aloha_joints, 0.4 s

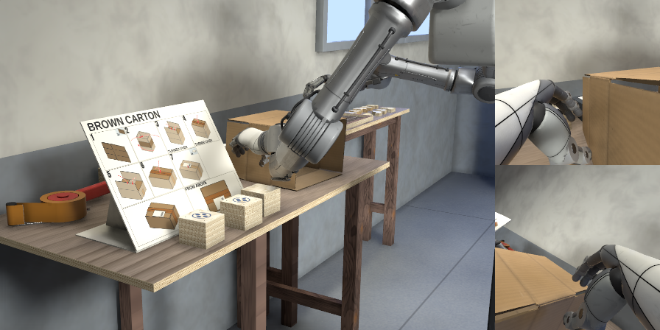R joints 11 41 -15 105 81 -34 -24, 644 -242 202, 33 54 -78, 69 43 59, 51, tips 13 17 134, 25 84 136, 6 85 135, -11 86 131. L joints 20 32 -55 81 -59 -24 137, 646 78 91, 46 -53 -71, -87 -13 -47, 52, tips 13 -17 134, 25 -85 135, 6 -85 135, -11 -85 131. Torso joints 840. Base. Camera -459 1428 485, 62 -75 -24, -77 -64 0
[0.350, 0.555, -0.964, 1.417, -1.031, -0.417, 2.390, 0.50, 0.013, -0.017, 0.134, 0.025, -0.085, 0.135, 0.006, -0.085, 0.135, -0.011, -0.085, 0.131, 0.197, 0.720, -0.254, 1.834, 1.416, -0.596, -0.426, 0.49, 0.013, 0.017, 0.134, 0.025, 0.084, 0.136, 0.006, 0.085, 0.135, -0.011, 0.086, 0.131, 0.840, 0.000, 0.000, 0.000]

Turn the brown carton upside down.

[0.347, 0.552, -0.958, 1.416, -1.035, -0.413, 2.392, 0.50, 0.013, -0.017, 0.134, 0.024, -0.085, 0.136, 0.006, -0.085, 0.135, -0.011, -0.085, 0.131, 0.077, 0.530, -0.182, 1.896, 1.047, -0.479, -0.123, 0.50, 0.013, 0.016, 0.134, 0.025, 0.084, 0.136, 0.006, 0.084, 0.135, -0.011, 0.085, 0.131, 0.840, 0.000, 0.000, 0.000]
